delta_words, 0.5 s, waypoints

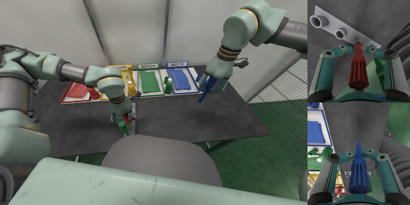R 238 325 328, 0 100 0, -39 0 -92, 12, tips 0 -15 146, 14 7 146, -10 6 146. L -139 455 256, 0 100 0, 91 0 -40, 37, tips 0 26 145, 23 -13 145, -23 -13 145. Base. Head 8 52. Camera 1384, 0 79 61, 100 0 0

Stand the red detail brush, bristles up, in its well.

R right 0 close 12t501513493i485491491m513492492 L down 1 near 1 tipaway 0 close 6t500496501i498501502m503501502 B500500500
